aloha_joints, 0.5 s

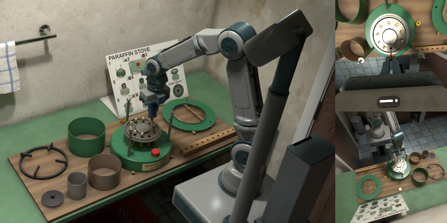R joints -24 15 -7 118 3 47 14, 456 127 249, 0 0 -100, 2 -100 0, 6. Torso joints 574. Base. Camera -630 977 1253, 62 -53 -58, -58 -81 12
[-0.422, 0.259, -0.129, 2.059, 0.044, 0.829, 0.245, 0.06, 0.574, 0.000, 0.000, 0.000]

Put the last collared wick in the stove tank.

[-0.465, 0.296, -0.177, 2.074, 0.076, 0.776, 0.220, 0.04, 0.575, 0.000, 0.000, 0.000]
